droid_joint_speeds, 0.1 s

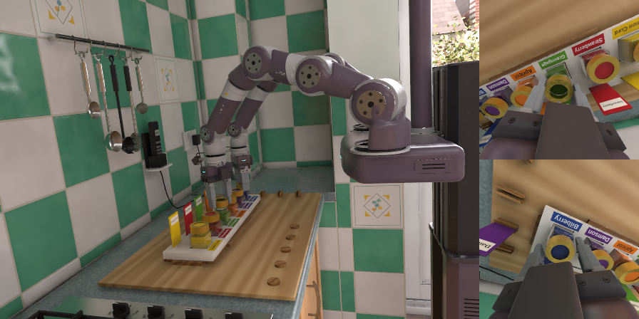R joints 5 48 26 68 0 38 141, 535 -230 97, 0 0 -100, -56 83 0, 64. L joints -19 62 -2 80 -1 40 165, 534 28 115, 0 1 -100, 56 83 1, 51. Torso joints 883. Base. Camera 121 1064 443, 30 -94 -18, -95 -29 -10

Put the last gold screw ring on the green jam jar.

[-0.02, 0.03, -0.01, -0.02, -0.03, 0.02, -1.96, 0.32, 0.01, 0.05, 0.03, -0.01, 0.00, -0.07, 0.00, 0.56, 0.000, 0.000, 0.000, 0.00]
